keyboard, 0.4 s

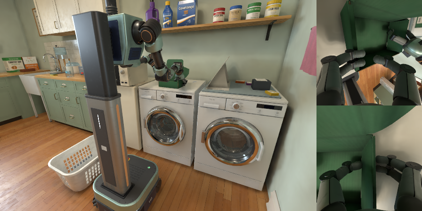R 222 323 1455, 23 83 51, 87 6 -49, 26, tips 0 -23 128, 12 20 129, -12 20 129. L 39 259 1494, 54 81 -23, 66 -57 -48, 16, tips 0 17 130, 12 -16 131, -12 -16 130. Base. Camera 1195, -1 35 94, 100 3 0

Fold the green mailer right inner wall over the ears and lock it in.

R> d2 k1 e1 l1 x19 thumb 0 5 -2 index 0 -5 -1 middle 0 -3 -1 L> z12 middle 0 0 1
